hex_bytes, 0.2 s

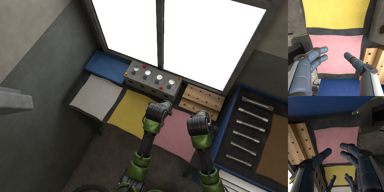R 184 1070 333, 0 100 -1, -46 -1 -89, 20, tips 0 -19 145, 12 18 147, -12 18 146. L 26 1115 408, 0 100 0, 55 0 84, 40, tips 0 29 146, 12 -28 147, -12 -28 147. Base. Camera 1247, -6 90 44, 100 7 0

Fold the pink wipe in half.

800800800800800800D678008008008008008008008008007FB7FB8078037FB7F2AF1800800800800800800800800800800800800
